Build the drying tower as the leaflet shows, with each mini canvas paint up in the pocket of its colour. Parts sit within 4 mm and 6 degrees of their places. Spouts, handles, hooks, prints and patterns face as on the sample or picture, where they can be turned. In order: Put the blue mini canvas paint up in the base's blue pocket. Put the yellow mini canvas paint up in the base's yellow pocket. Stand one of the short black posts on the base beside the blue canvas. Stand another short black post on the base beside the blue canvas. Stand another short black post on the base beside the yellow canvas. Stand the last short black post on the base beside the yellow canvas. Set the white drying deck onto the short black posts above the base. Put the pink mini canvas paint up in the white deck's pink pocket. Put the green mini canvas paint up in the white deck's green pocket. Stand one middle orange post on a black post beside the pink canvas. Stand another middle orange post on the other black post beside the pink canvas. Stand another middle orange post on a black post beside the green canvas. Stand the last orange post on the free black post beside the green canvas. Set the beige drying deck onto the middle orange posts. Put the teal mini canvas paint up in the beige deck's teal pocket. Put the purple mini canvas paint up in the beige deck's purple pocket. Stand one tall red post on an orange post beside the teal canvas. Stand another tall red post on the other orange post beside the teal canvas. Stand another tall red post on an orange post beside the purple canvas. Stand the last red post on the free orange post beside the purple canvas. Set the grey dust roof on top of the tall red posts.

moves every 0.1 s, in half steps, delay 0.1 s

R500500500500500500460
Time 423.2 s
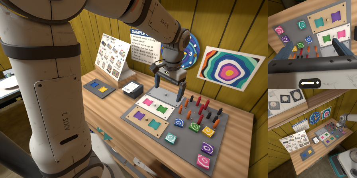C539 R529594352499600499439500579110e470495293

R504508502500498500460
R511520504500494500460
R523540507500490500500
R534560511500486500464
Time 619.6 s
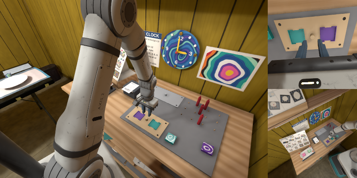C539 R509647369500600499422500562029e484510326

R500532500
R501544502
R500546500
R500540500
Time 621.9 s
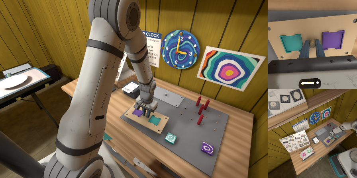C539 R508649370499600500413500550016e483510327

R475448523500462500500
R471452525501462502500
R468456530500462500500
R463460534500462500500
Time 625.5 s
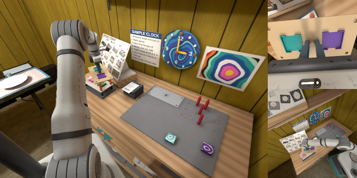C539 R427618445500600499550499413016e441534359

R455508540500462500500
R457512539500462500500
R466520532501466502500
R479526522501474502500
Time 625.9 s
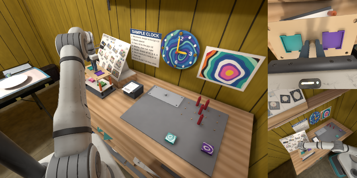C539 R418620454501600498572498431016e437546365

R490522510500486500500
R497516502
R499510498
hold
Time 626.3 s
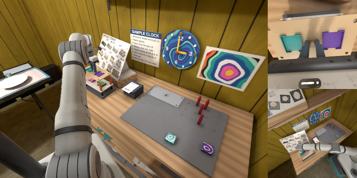C539 R416625456501600498578498438016e436550367

hold
R500498500
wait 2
R500502500
R500506500
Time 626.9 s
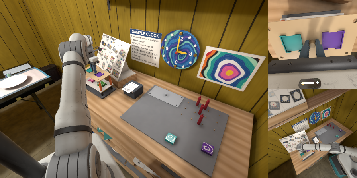C539 R416625456501600498578499437016e436550367

R500508500503500500500
R500508500
R502506499
R500508500
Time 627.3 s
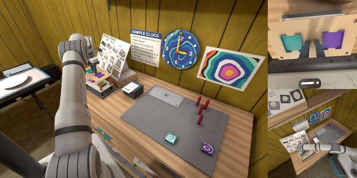C539 R416627456500600500578499437016e436550367

R501510502
R500510500
R502508499
R500508497
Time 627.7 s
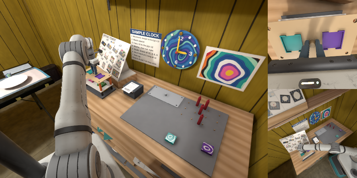C539 R416630456500600500578499437016e436550367

R500508500
R500508500
R500508500
R500508500
